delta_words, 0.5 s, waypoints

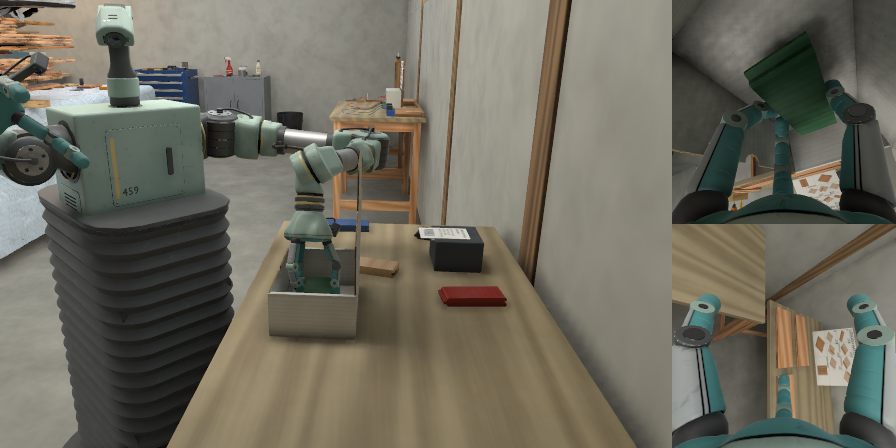R -391 130 683, 71 46 -54, -43 -33 -84, 142, tips 0 -82 147, 71 41 147, -71 41 147. L -56 457 988, -4 94 -33, 99 0 -10, 41, tips 0 59 153, 10 -9 147, -10 -9 147. Base. Camera 503, 0 31 95, 100 -1 0

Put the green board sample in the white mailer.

R right 0 tipaway 0 L left 1 down 24 tipaway 0 close 15t500484501i499508498m502509497 B500500500
